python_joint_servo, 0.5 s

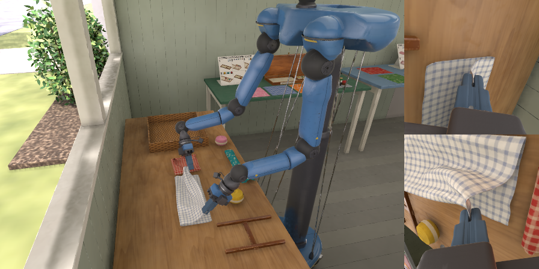R joints 2 18 61 40 -88 -17, 517 -90 70, -8 64 -76, 14 -75 -64, 2. L joints 4 -10 95 4 -45 85, 509 237 70, 64 0 -76, 76 1 64, 2. Torso joints 803. Base. Camera 700 1114 929, -18 -86 -48, -98 21 -2
right.servo_j([0.039, 0.319, 1.070, 0.691, -1.535, -0.291])
right.gripper.move(0.002)
left.servo_j([0.072, -0.176, 1.664, 0.063, -0.791, 1.479])
left.gripper.move(0.002)
torso.move(0.803)
base.move(0.000, 0.000, 0.000)

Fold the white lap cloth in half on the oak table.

right.servo_j([0.039, 0.308, 0.983, 0.681, -1.509, -0.575])
right.gripper.move(0.003)
left.servo_j([0.078, -0.222, 1.605, 0.077, -0.686, 1.459])
left.gripper.move(0.004)
